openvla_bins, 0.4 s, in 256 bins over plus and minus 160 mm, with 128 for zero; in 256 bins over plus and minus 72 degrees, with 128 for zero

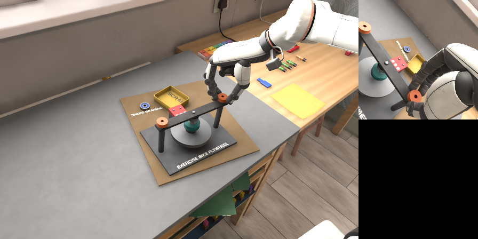R 126 -71 789, -7 70 71, -84 -42 33, 20, tips 21 43 177, 34 83 177, 9 84 177, -14 61 80, -31 59 72. Base. Camera 641, 7 -71 -70

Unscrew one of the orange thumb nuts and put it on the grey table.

127 128 127 132 93 93 10 128 128 128 128 128 128 128 128 128 128 128 128 128 128 128 128 128 128
